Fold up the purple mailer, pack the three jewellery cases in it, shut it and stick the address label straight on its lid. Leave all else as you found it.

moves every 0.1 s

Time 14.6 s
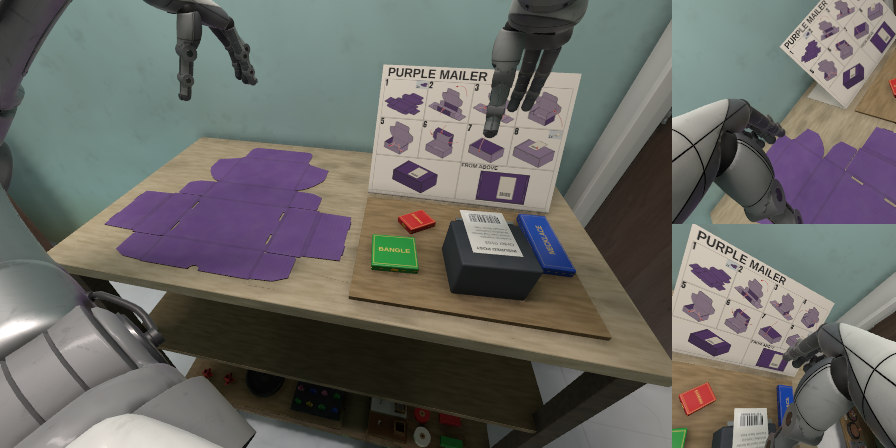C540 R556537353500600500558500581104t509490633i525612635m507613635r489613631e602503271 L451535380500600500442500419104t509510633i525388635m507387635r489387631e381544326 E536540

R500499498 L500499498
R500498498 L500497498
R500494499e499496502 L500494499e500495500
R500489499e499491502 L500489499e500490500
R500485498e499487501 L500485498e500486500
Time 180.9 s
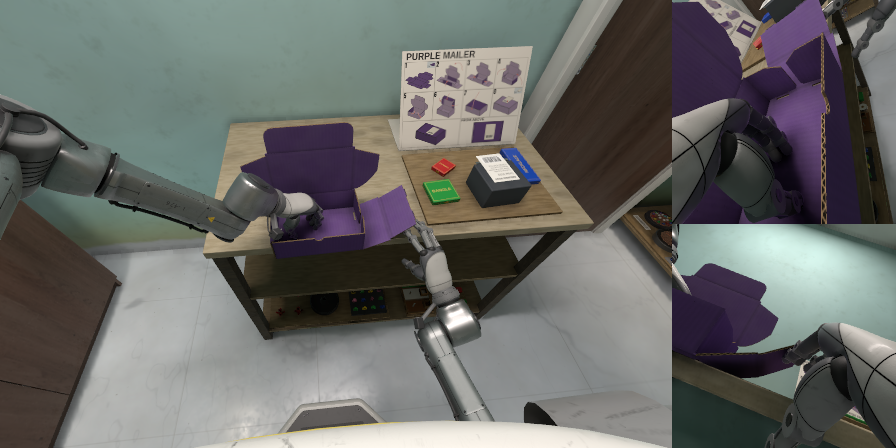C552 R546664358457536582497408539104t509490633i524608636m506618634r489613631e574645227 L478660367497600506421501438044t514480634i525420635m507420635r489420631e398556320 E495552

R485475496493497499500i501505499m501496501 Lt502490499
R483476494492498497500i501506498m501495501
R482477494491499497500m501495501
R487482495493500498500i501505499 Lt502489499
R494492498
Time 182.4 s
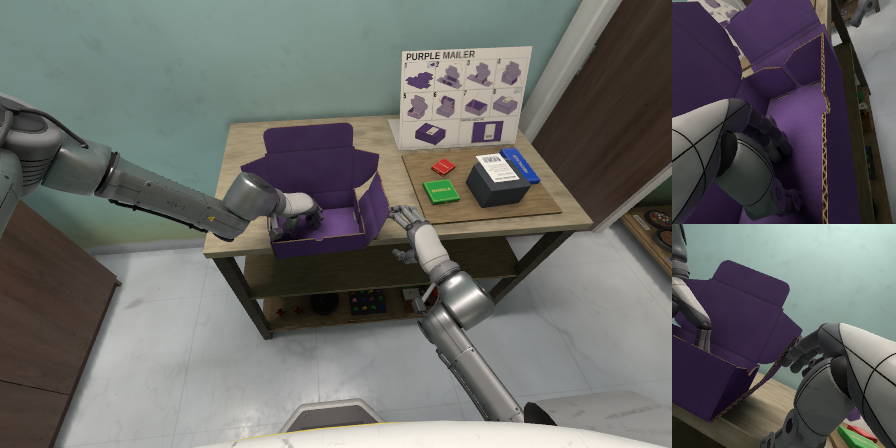C552 R534647354458565563483426565081t511503633i524600635m507601635r489601631e592641228 L478660367497600506421501438042t514479635i525420635m507420635r489420631e398555320 E495552

R492486500490496494500t502511500i501489500m500489500r500489500
R492486503491494494500t501506500i501489500m500489500r500489500
R491488505492492493500t501505500i500495500m500495500r500495500
R490489507492489493500t501504500i500496500m500495500r500495500
R490490509493488492500t500508500i500496500m500499500r500498500 Lt502489498i500499500
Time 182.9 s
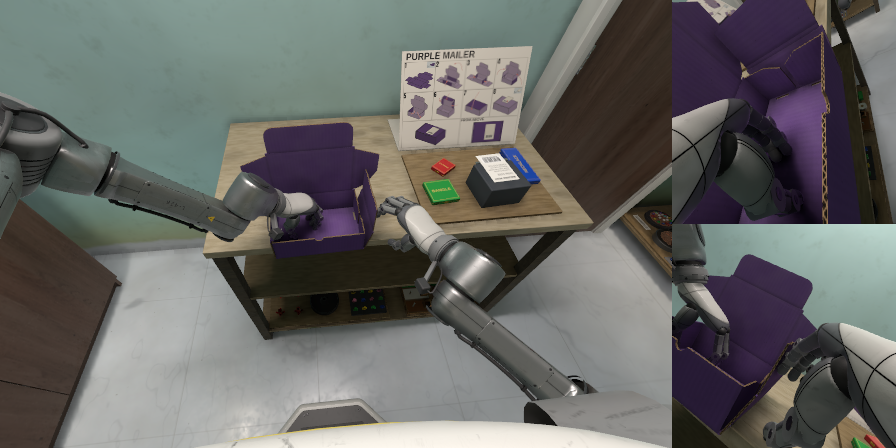C552 R529640355460579546466441573057t513514633i524586635m507588635r489588631e614630249 L478660367497600506421501439042t514479635i524420635m507420635r489420631e398555320 E495552

R490490510493488492500t501517498i500491499m500495499
R490489509493488492500t501522497i500488499m500493499
R490491509494487493500t499495500i501504500m500499500 Li501499501
R490493509496485493500t498488502i501510501m500502501 Li501498501
R491496511497484494500i501513501
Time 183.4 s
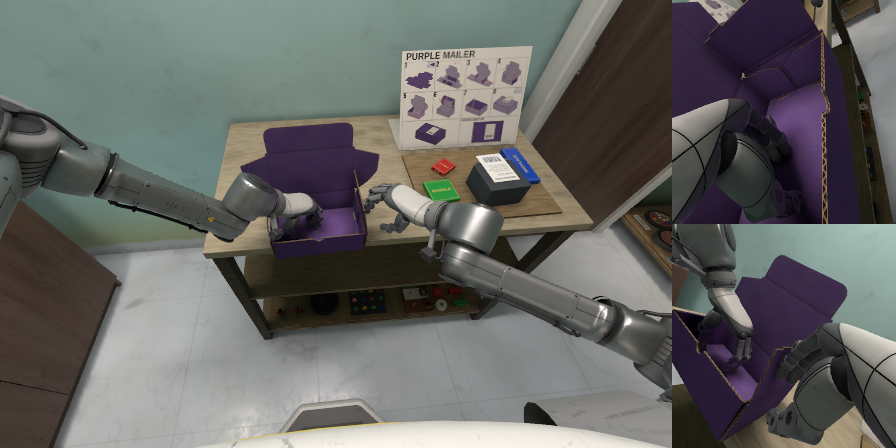C552 R524636359464589528441455567045t514522633i525582635m507584635r489587631e628610277 L478660367497600506421502439043t514479634i525421635m507420635r489420631e397556320 E495552

R491498512498483494500i500509501
R491499511499483495500 Lt502488499
R491499511499482495500t500499500
R490500511499482495500i501505500
R490500512499483495500i501504500 Li501497501
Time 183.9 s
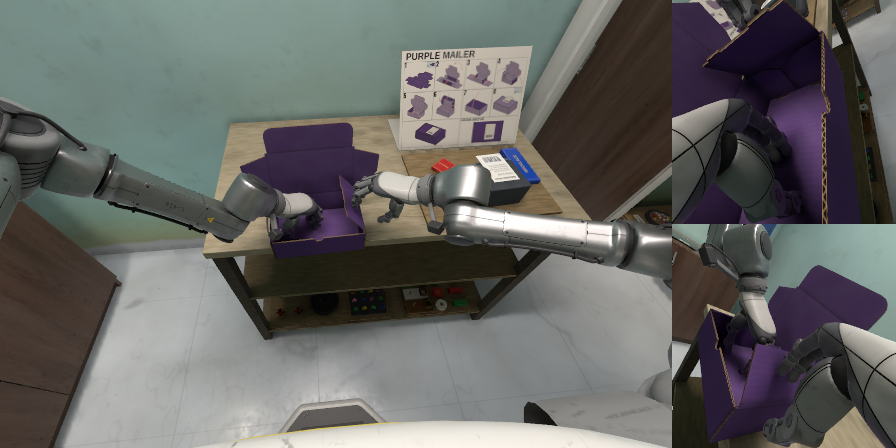C552 R519636364467593515418464544054t513516634i524587636m507585635r489587631e630583301 L478660367497600506421502438043t514480634i525421635m507420635r489420631e397556319 E495552

R489500511499483495500 Lt502487499
R491501511499483495500i501503500
R495503512499487495500i501502500e470435541 L500513499i501496500
R496503510500491496500e472461528
R493504504500491497500i500499500e482493515 Lt502487499i501496500
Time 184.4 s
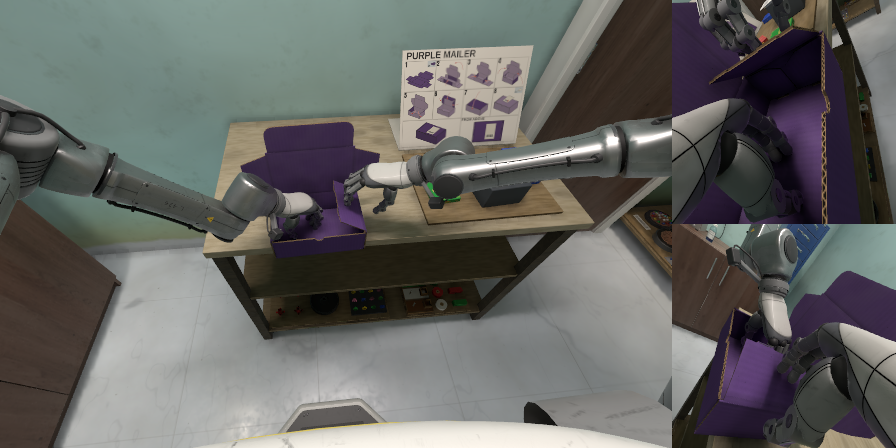C552 R516637369471596507407470521055t513516634i526589636m507585635r489587631e618552321 L478660367497600506421502438042t514478634i525420635m507420635r489420631e398556319 E495552

R493504503500491497500e492516505
R492508505499488496500
R490511508499485496500i500499500
R490514509499485496500
R490516509499487497500
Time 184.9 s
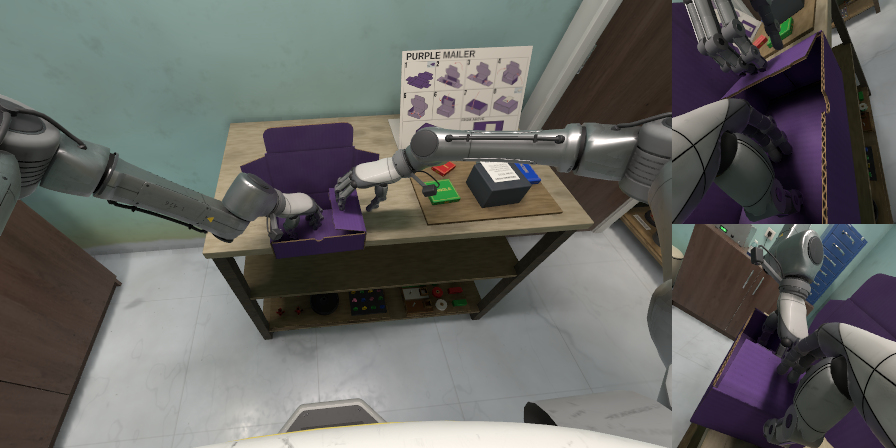C552 R512641372476597500403476498054t513516634i526587635m507585635r489587631e611564325 L478660367497600506421501439043t514479634i525419635m507420635r489420631e397556319 E495552

R492519507500491496500i499500500
R493520506500494495500i499499500
R494520504501496491500m500502500
R495518502502498486500i500499500 Lt502488499i500498501
R496512501502499488500e482487512
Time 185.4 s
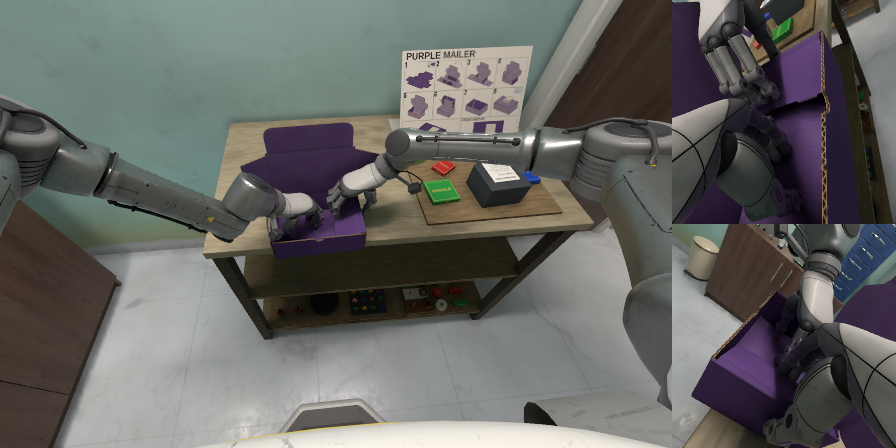C552 R509651374490600499401490487054t513516634i524586635m507587635r489587631e599568330 L478660367497600506421501439043t514479634i525419635m507420635r489420631e398556319 E495552

Re491493506
Rm499499501 Li500498500
hold
R501501501t500502500i500499500m499500500r500499500
Rt501508499i500496499m500498499r500496500 Li500499500
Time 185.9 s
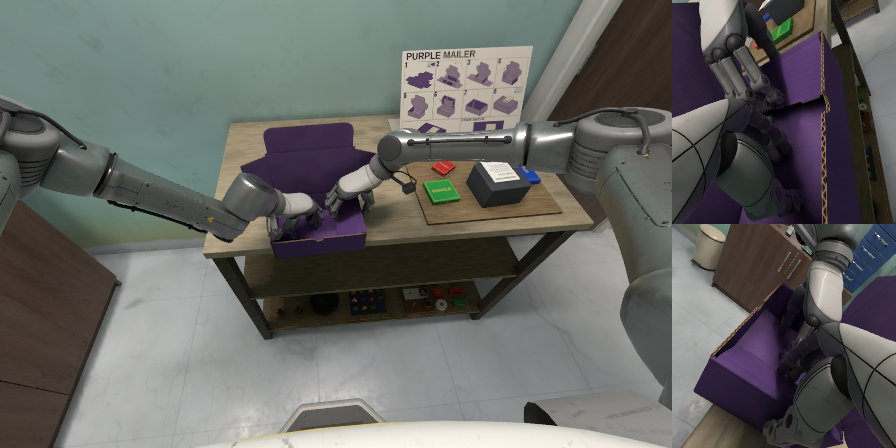C552 R509653374495600500401495486055t513515634i525586635m506587636r489586631e598566332 L478660367497600506421501439043t514478634i525419635m507420635r489420631e398556319 E495552

Rt500508499i500496500r500495500 Lt502489499
R501502501t500507499m500497499r500495500
R503504501500500499500t500507499i500495500m500497500
R504506501500500498500t500508499i500494499m500497500r500498500
R504506501500500498500t500507499i499493499m500497500r500498500
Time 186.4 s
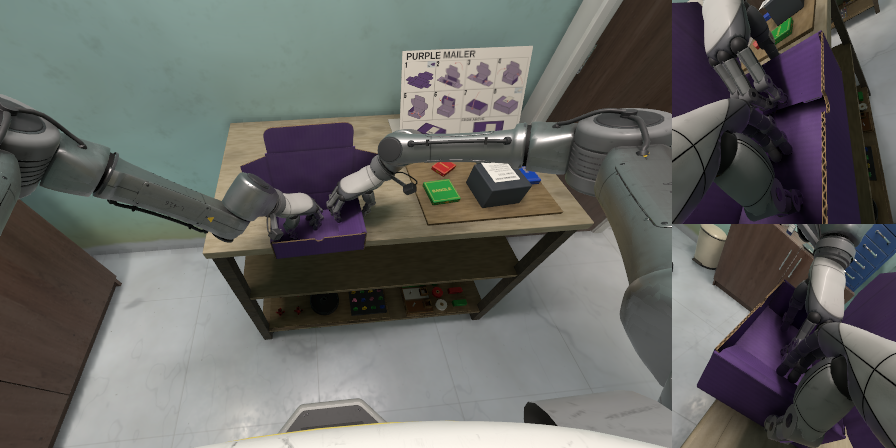C552 R510654374496600500401496486047t514521633i525584635m506585635r489581631e598567332 L478660367497600506421501439043t514478634i525419635m507420635r489420631e398556319 E495552

R504506501500500498500t499506500m500496500r500497500
R504506501500500498500t499505500i499494500r500497500 Li500500501
R504506501500500498500t499504500i500493500m500497500r500497500
R504506501500500498500t499504500m500497500
R505505501500500498500t500504500 Li500499500
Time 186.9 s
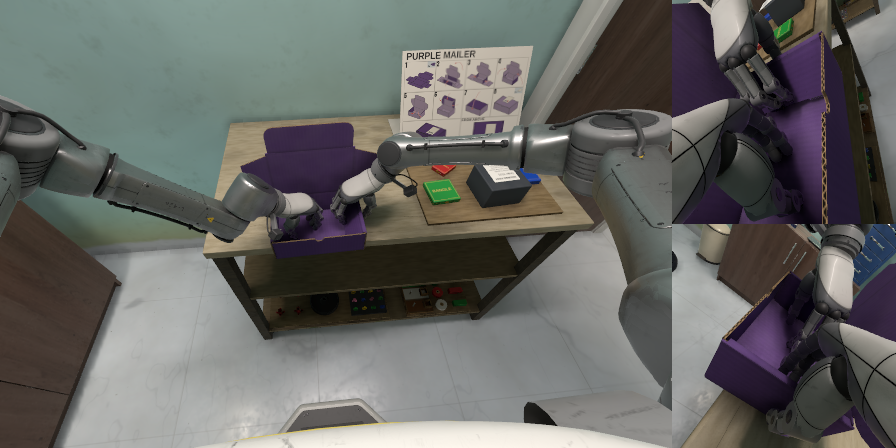C552 R512657374500600500401500486036t515527633i525578635m506580635r489577631e597567332 L478660367498600506421502439043t514479634i525420636m507420635r489420631e397556319 E495552

R505505502501500498500t500503500m500497500r500499500
R505506502501499498500t500503500i500496500m500497500
R504506501500499498500t500503500m500497500r500499500
Rt500504499i500494499m500497500
Rt500504499r500499500
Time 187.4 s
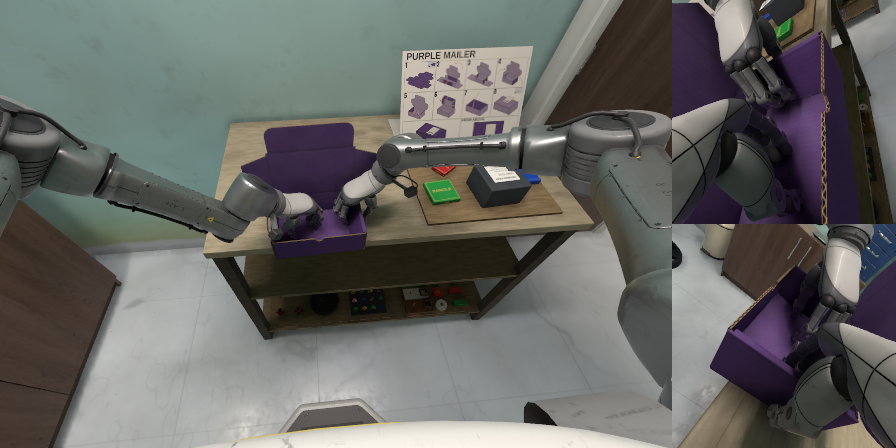C552 R514658375502600501401502485029t516532633i525577636m506577635r489576631e597567332 L478660367497600506421502439043t514478634i525419636m507420635r489420631e398556319 E495552

R501501501500500500500t500505499i499493499m500497500r500499500 L501500501500500500500
Rt500504499i499493499r500498500 Lt502490499i500501500
Rt500507498i499492499m500496499 Lt500502500
Rt500509497m500496499r500498500 Lt499509501
Rt500510497i499491498m500495499 Lt498509501
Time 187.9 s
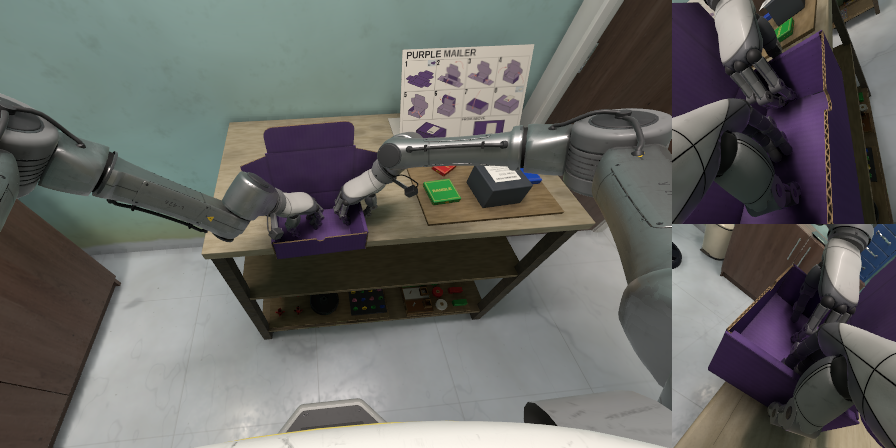C553 R513658374502600501401502485025t516533633i525574635m506575635r489574631e597567330 L478660366498600506421502439037t515472634i525419636m507420635r489420631e397555318 E495552

R501501497t500512497i499491498r500498499 L498504497
R502503497500500499500t501513497i499491498r500498499 L497510497501500499500t499506501
R502503496t501514496i499490498m500495499 L496514497
R502502497499500501500t501515495i499489497r500499500 L495515497501500499500t499507501
R502502499499500503500t501517494i499488497m500494498 Lt498509501i500501499
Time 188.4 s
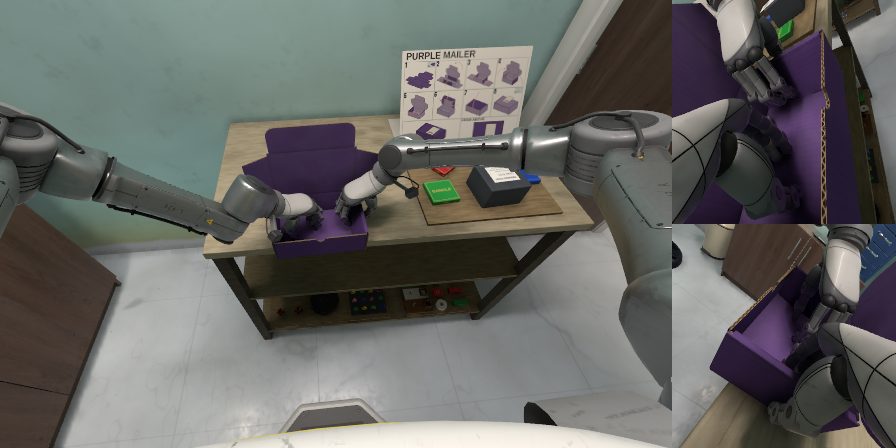C552 R514658374501600501401501486023t516534633i524573635m506574635r489573631e597568331 L478660366498600507421503439038t515473633i525419636m507420635r489420631e396558318 E495552

R501501499499500504500t501517494i499487497m500493498 Lt498511501
R501501499499500505500t501518494r500498500 Lt498512502
R501500499499500505500t501519494i499486496 L497514498t498513502i499502500
R501499499499500505500t501520493i499485496m500492498r500497500 Lt498513502
R501499499499500505500t501520492i499484495m500491497r500497499 Lt497514503
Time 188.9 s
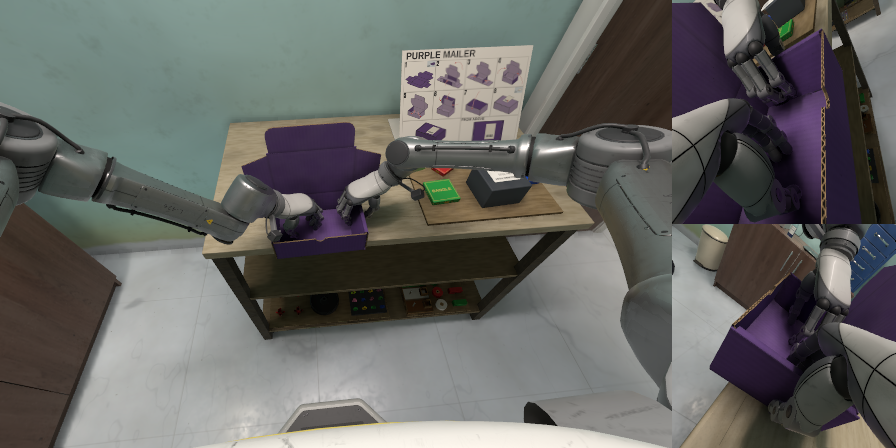C552 R514658374492600499401492486020t516536633i525573635m506573635r489573631e600571329 L478660366498600507421503439038t515474632i525420635m507420635r489420631e396557318 E495552

R500498499499500505500t501521492i499483495r500496499 Lt497515503
R499497499499500505500t501522492m500492497r500496499 Lt497515503
R499497499499500504500t501522491i498485495 Lt497517502
R498497499t501524490i498486495m500494498r500498500 Lt497517502
R497497499500500501500t501524490i498485495m500494498r500498500 Lt497518502i500499501
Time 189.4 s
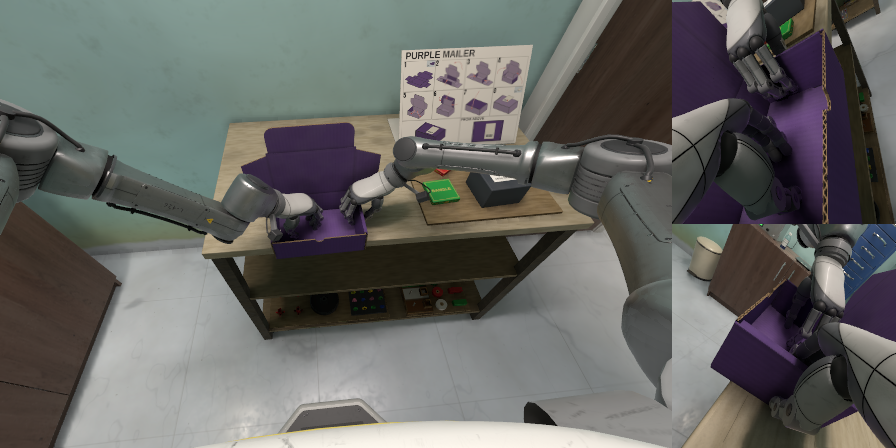C552 R515658374486599498402485486011t517540632i525567634m506568634r489568630e602575326 L478660366498600506421502439039t514475633i524421635m507420635r489420631e396556318 E495552

Rt501525489i498485495m500494498r500498500 Lt497519502
Rt501526488i498485494m500494498r500497500
Rt501526488i498488496m500495499 Lt497519501i501499500
Rt501526488r500497500 Lt497520501
Rt501526488i498487496r500497499
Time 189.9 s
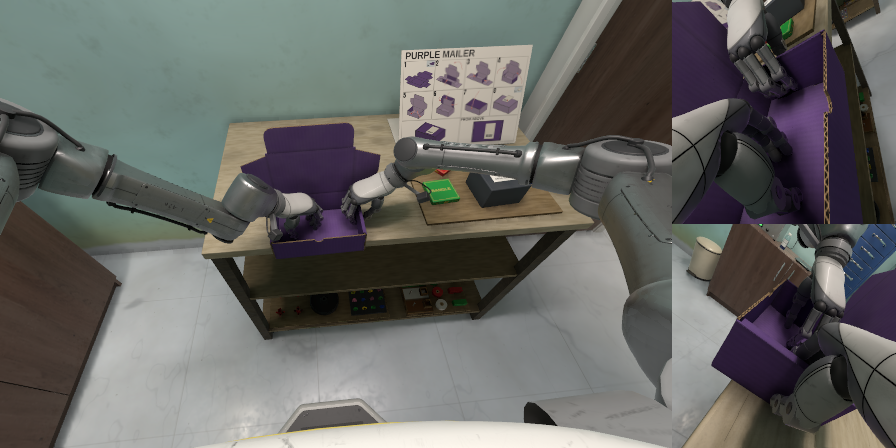C552 R515658374485599498402485486004t517542632i524562634m507563633r489565630e602575326 L477660366497600506421502439040t514476634i525420636m507420635r489420631e396556318 E495552

Rt501528487i499486495m499494498
Rt501528487 Lt497521500
Rt501528487m500494498
Rt501528487i497485494m500492497
Rt500528487i497484494 L496509496t499503501i500504500m500503500r500503500
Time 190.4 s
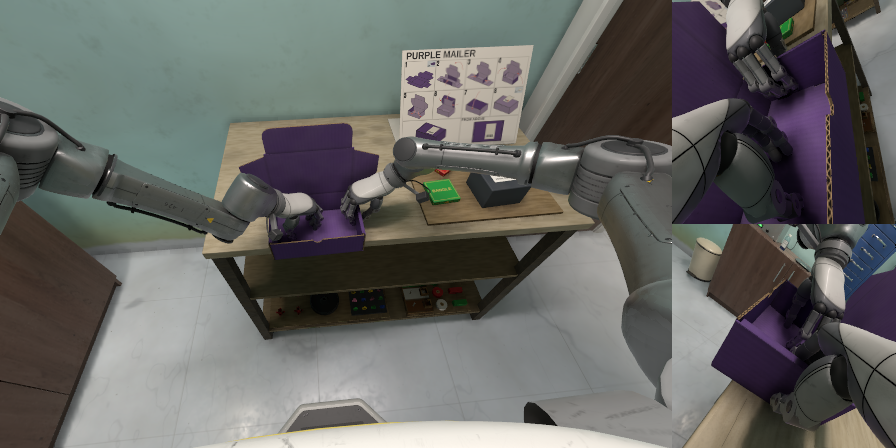C552 R514658374485599498402485486004t518543632i525563635m507563634r489564630e602575326 L478660366497600506421502439046t513483634i525420635m507420635r489420631e396556318 E495552

Rt500528487 L496495495t501494501i500507500m500507500r500506500
Rt500528486m500491496 L497480494t502489500i500510500m500510500r500509500
Rt500528486 L500467495t502487500i500511500m500511500r500511500
Rt500528486 L501463494t502487500i500506500m500506500r500510500
Rt500528487 L502465494500499500500t502489500i500506500m500506500r500505500
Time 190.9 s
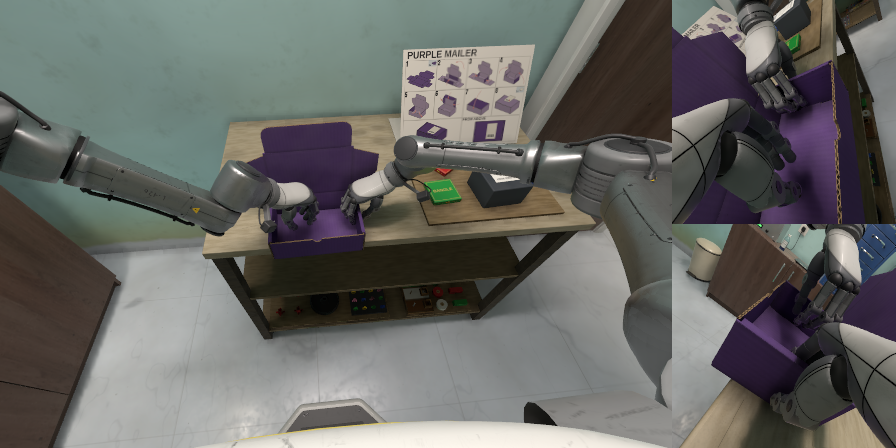C553 R515657373485599498402485486004t518543632i525563635m507563634r489564630e603574326 L478646363499600508421504439019t515468635i525433636m507432636r489433631e393547316 E495552

Rt499528487m499490496 L504471495501496499500t501495500r500503500e501476500
Rt499528487 L508478493502491498500t500495498i499504499m500502499
Rt499528486 L513485491504485497500t500499500i500501500m500501500
Rt499528486 L518491489506480495500t500499500
R499500498501500496500t499528486m499490495 L521495488506477494500
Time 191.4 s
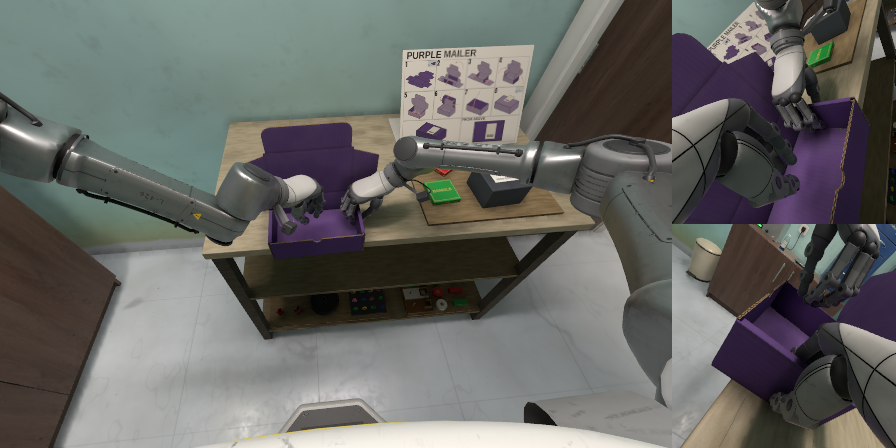C553 R515658373486599498402486486004t517543633i525563635m507563634r489564630e603574325 L485637359503599514441513421011t516463634i525436636m507435636r489435631e392545315 E495552

R498502496502501488500t499528486 L522496487507476495500e518532509
R497503496502502486500t499528486r500498500e484478514 L523496487507476495500e526530512
R498502498501502492500t498528486 L523497487507476494500e532531512
R500502500t498528486 L523498489507477495500
R501502501t498529486r500498500 L524500492506480496500
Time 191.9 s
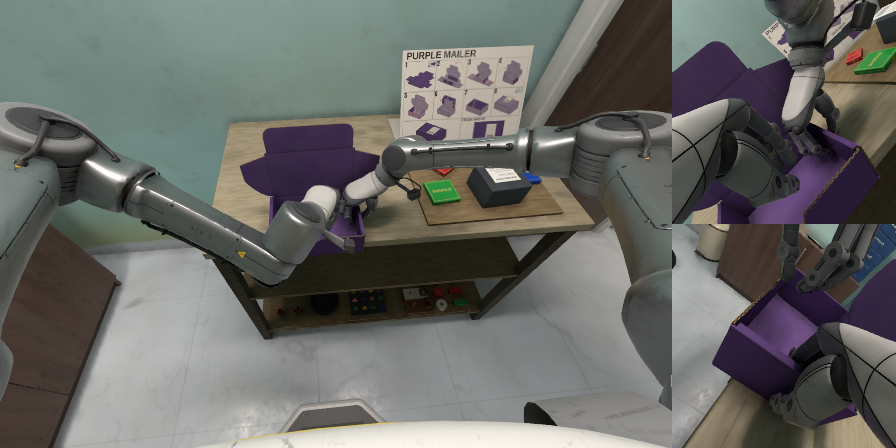C553 R514658373500600500401500488004t517543633i525562635m507563634r489564630e599567330 L497635354504596528482528406011t516463634i525436636m507435636r489435631e406562321 E495552

R500502502500501499500t498528486i498485494 L525503497504485497500
R500502502t498528486 L525507503503492499500e534516507
R500502502500501500500t498529486r500497499 L525509508502497500500e530509506
R500502502500501500500t498529486 L525510511e526508504
R500502502t498529486 L520508509500500500500
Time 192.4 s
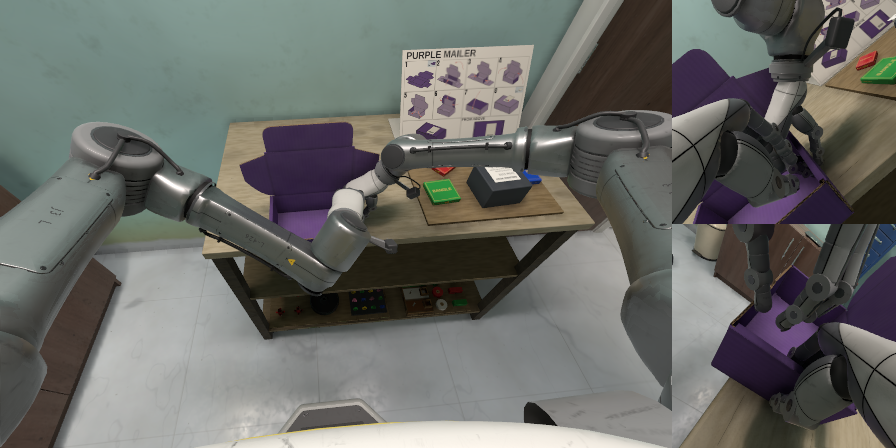C553 R514658375500600500401500489004t517543633i526562635m507563634r489563631e598567330 L510640358502595531493531405011t516463634i525436636m507435636r489435631e423570325 E495552

R500502501500501499500t498529486 L509504504
Rt497529486
R499502500t497528486
Rt497529486
Rt497529486i497486495
Rt497529486
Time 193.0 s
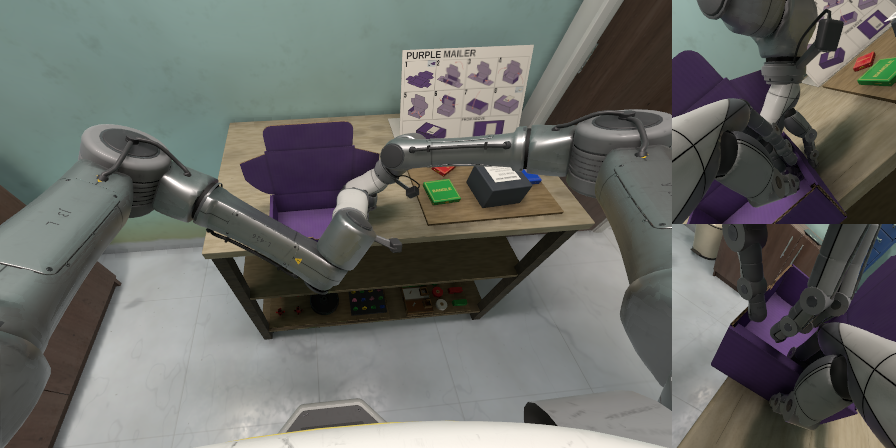C553 R514658375500600500401500490004t517542633i525562635m507562634r489563631e598567330 L511640359502595531493531405011t516463634i525436636m507435636r489435631e425571325 E495552

Rt497529486
Rt497529486i497486494
Rt497529486 L498499499
Rt496529486
Rt496529486
Rt496529486
Rt496529486
Rt496528486m499490495 L499500499
Rt496528486 L500503499500499500500
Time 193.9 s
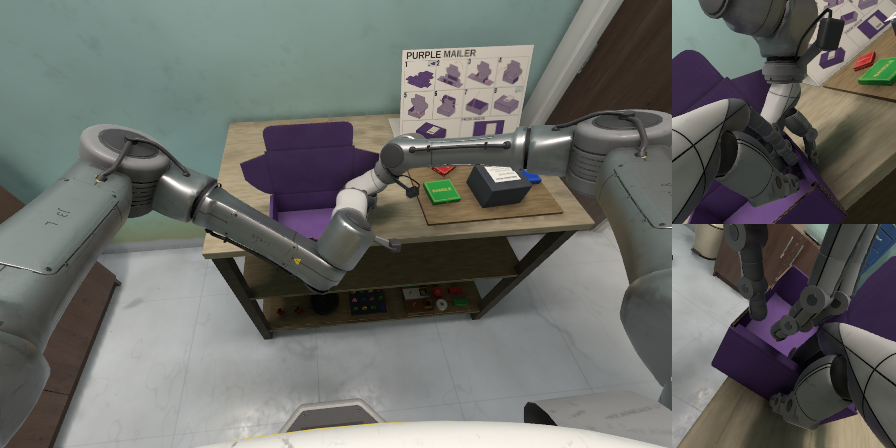C553 R514658375500600500401500490004t517542633i524562635m506562634r489563631e598567330 L511640359502595531493531405011t516463634i525436636m507435636r489435631e425571325 E495552

Rt495528486 L501506499
Rt495529486 L501508500500499500500
Rt495529486 L500508500
Rt495529486 L500507500500499500500
Rt495529486 L500510500499498500500
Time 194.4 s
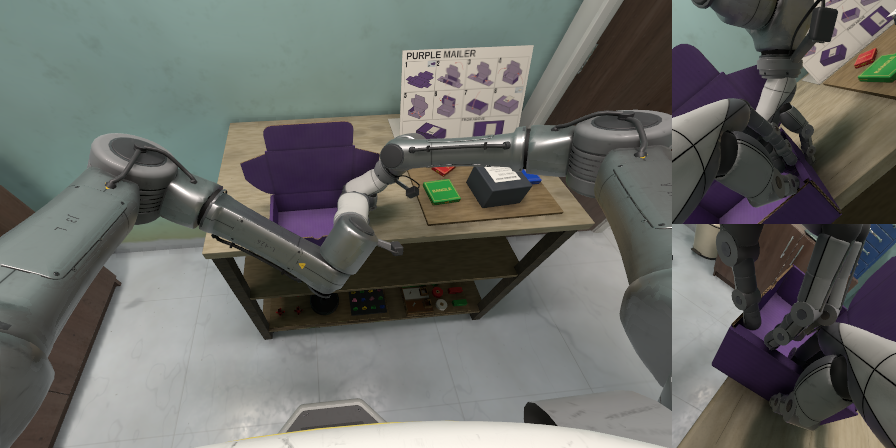C552 R514658375500600500401500490004t517542633i524562635m506562633r489563631e598567331 L512643360502595532496532405011t516463634i525436635m507435636r489435631e426574325 E495552

Rt495529486i499487495 L500511500499499500500
Rt494529486
Rt494529486
Rt494529486i497488495
Rt494529486
Rt494529486 Li500499501
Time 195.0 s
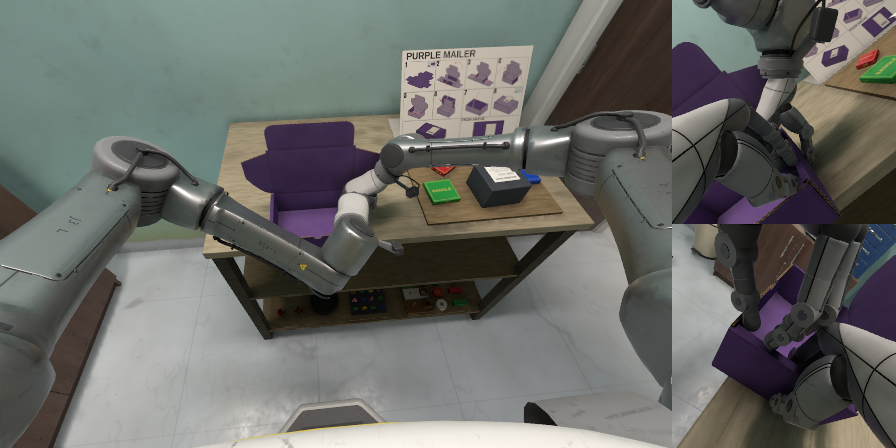C552 R514658376500600500401500490004t517542633i524562635m506562633r489563631e597567331 L512643360502594533496533406011t516463634i525436635m507435636r489435631e427575325 E495552

Rt493525488i499488496 Lt500501500i500498501m500499500r500499500
Rt491521491i499491497m500492496r500498499 Lt499505500i500494501m500496500r500496500
Rt492518493i499493498m500493497 Lt499508500i500489501m500492500r500492500
Rt492516493i499495498r500499500 Lt498513500i500483501m500490500r500490500
Rt493514494m500494497 Lt497519500i500478501m500490500r500489500
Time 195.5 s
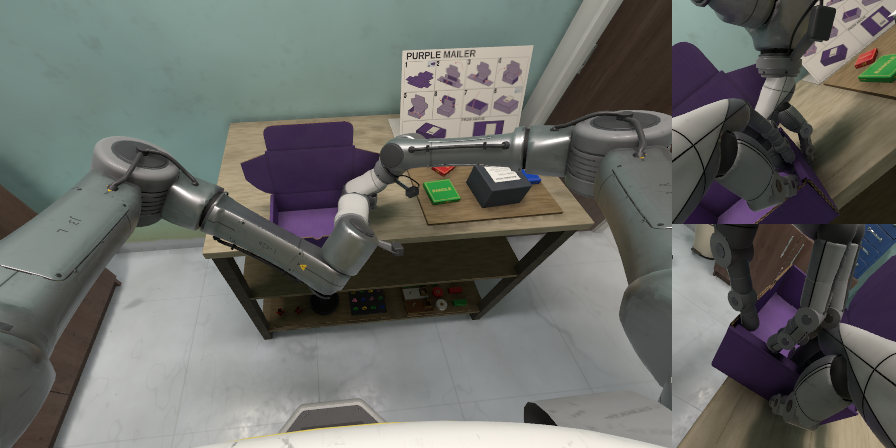C552 R514658376501600500401500490004t517542633i525562635m506562634r489563631e597567331 L512644360502595532496532405019t516463633i524426635m507429635r489426631e427575324 E495552

R500502499t493513495i500496499 Lt496526500i500475499m500485499r500489500
Rt493512495 L499506499t495532500i500487499m500481500r500489500
R500502498502500500500t494513496i499496499m500494498 Lt494534500i500498500m500481500
Rt494512496 Lt495533500i501505501m500482501r500490500
Rt494511496 Lt495531500m500482501r500491500
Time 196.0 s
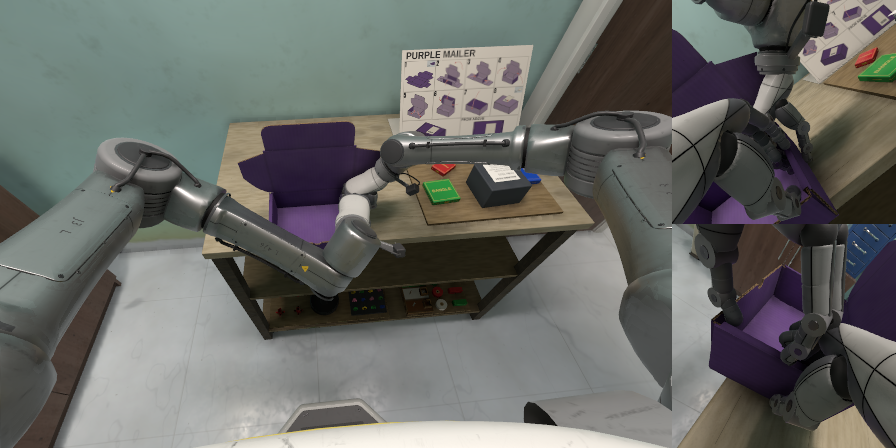C553 R514657376500600497400499491005t517542633i525563635m507563633r489564631e597567331 L512644359502595533497533406044t514476632i525411635m506420634r489417631e427576324 E495552

Rt494511496 Lt497518502i500502500m500490501r500495500
Rt494511496m499494498 Lt497513502m500494501r500497500
Rt494511496 Lt498505502i500505500m500497501
Rt494511496 Lt498499500i500509499m500499500
Rt494511496 Lt499498499i500512499
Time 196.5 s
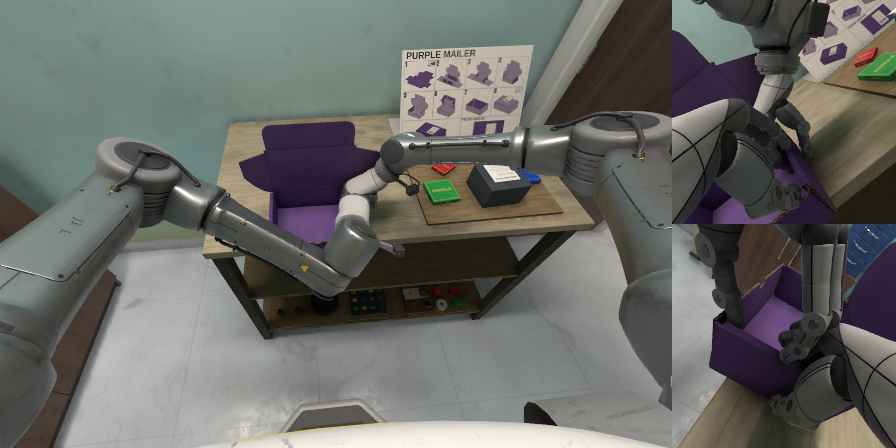C553 R514658376500600498400500491005t517542633i525563635m506563633r489564631e597567331 L512644359502595532496532405038t515471632i525412635m507422634r489418631e427576324 E495552

Rt494511496r500498499 Lt499501500i499509500m500496501
Rt494511496 L498504500t498507501i499506500m500494501
Rt494511496 L497496496t498510502i499505500e498493502
Rt494511496 L495486492t497512502i500504500m500493501e495487503
Rt494511496 L494478489499501500500t498512502i500502500m500497501r500501500
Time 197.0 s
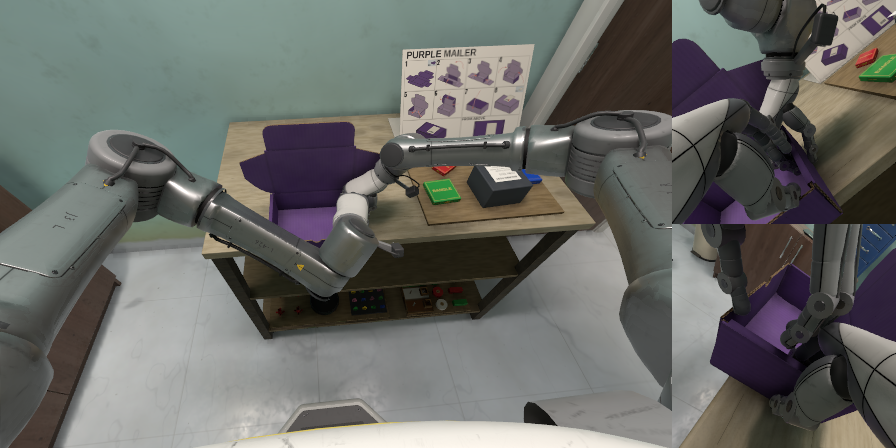C553 R514659374500600498400500490005t517542633i525563635m506563634r489563631e597567330 L511640356502595531496531405041t515474633i525417635m507418635r488414631e426573324 E495552

Rt494511496 L493477486499503500500t497515502i500497501m500494501r500499500
R499499499t494511496 L488481485500507500500t499509500i500497500
Rt494511496 L483484484500511500500t499504500m500497500
R498499499501499500500t494511496 L477486483500514500500t500499500e462480494
R498500500500498500500t494511496 L473488482500516500500e456476491
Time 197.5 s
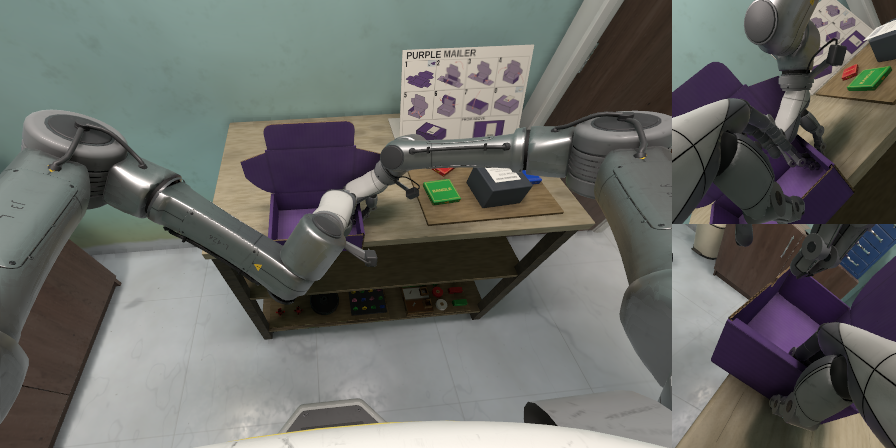C553 R514659375500600500401500489005t517541633i525563635m506563634r489563631e598567330 L503631348507595531478532408054t513485634i525414635m507414635r488414631e413565323 E495552

R497500504t494511496r500499500 L472490481500518499500t500499500e452477486
R496499508t494511496 L472490481500519499500e451479481
R496499512t494511496 L472489481500518499500e451480477
R496499514t494511496 L472489481500518499500e453478474
R496499516501501500500t494511496r500498499 L472490481500519500500
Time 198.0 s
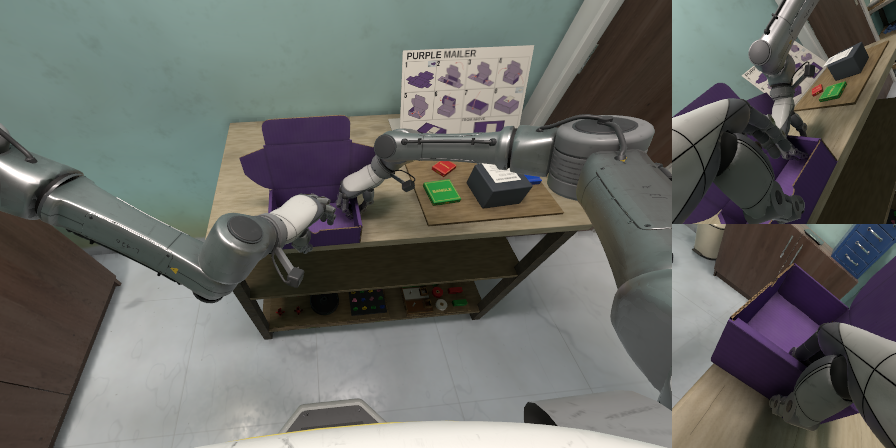C553 R513659381500600500401500488005t517541633i525563635m506563634r489563631e593570331 L489626338518594528448533421054t513484634i525414635m507414635r488414631e388554312 E495552

R496499517t494511496 L472489482500519500500
R496499516t494511496 L472490482500518499500
R495499515t494511496 L472490482500518499500
R496499513501501500500t494511496r500499500 L471489482500518499500
R497499511t494511496 L470490483500516499500
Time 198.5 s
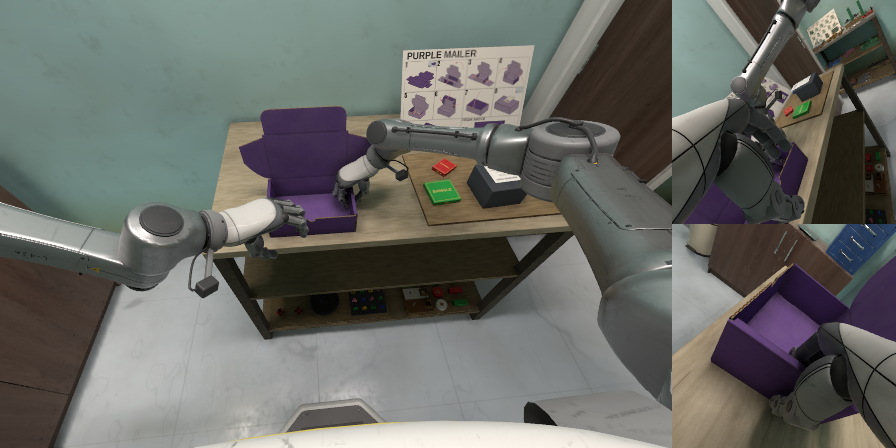C553 R510659390500600500401500489005t517541633i525563635m506563634r489563631e585573333 L474620328527594522426535443054t513484634i525414635m507414635r488414631e366545291 E495552

R499499507t494511496 L466491484500514499500
R499499504t494511496 L463491485500512498500
Rt494511496r500498499 L459492487501508497500
Rt494511496 L455494490501505497500
Rt494511496 L453495492501502497500
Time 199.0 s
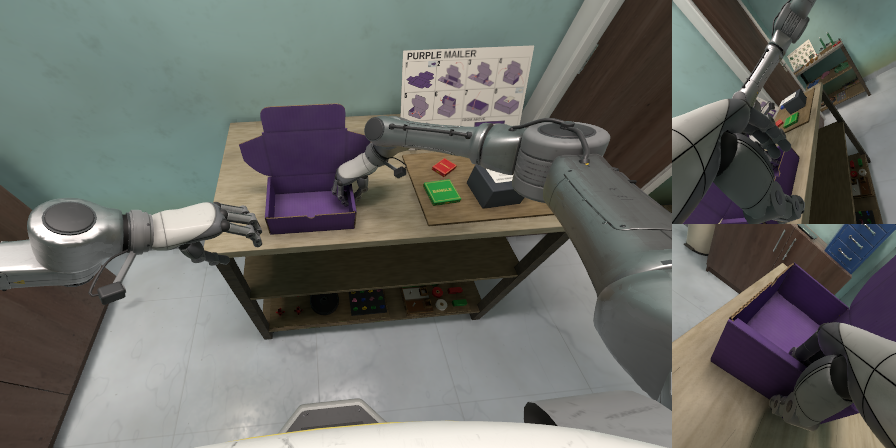C553 R510659392500600500401500489005t517541633i525563635m506563634r489563631e583574334 L452615321534592519419539457054t513484634i525414635m507414635r488414631e349548259 E495552

Rt494511496 L453495493501500497500
Rt494511496r500499500 L453496494502499496500
Rt494511496 L451495494502498496500
Rt494511496 L447495493502497496500
Rt494511496r500498499 L444495493503498495500
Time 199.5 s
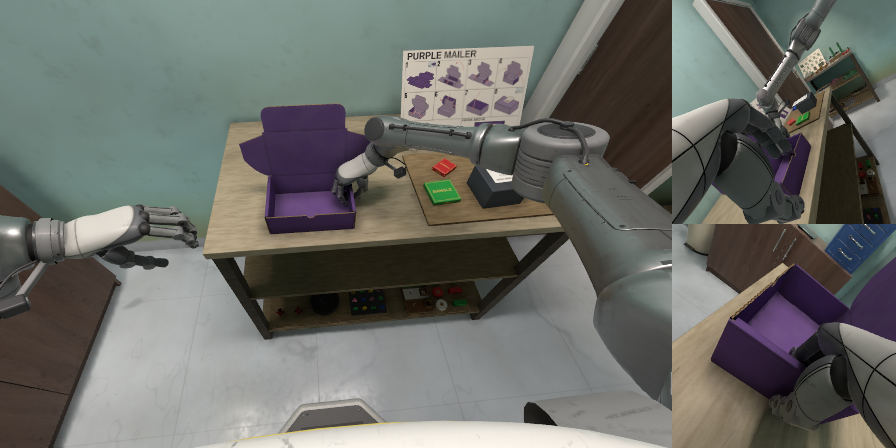C553 R510659392500600500401500489005t517541633i525563635m506563634r489563631e583574334 L425612318541588523423547457054t513484634i525414635m507414635r488414631e345549230 E495552

Rt494511496 L440495493503498495500
Rt494511496 L439494492502497496500
Rt494511496 L440493492502497496500
Rt494511496r500499500 L440493492503498496500
Rt494511496 L442494491503498496500
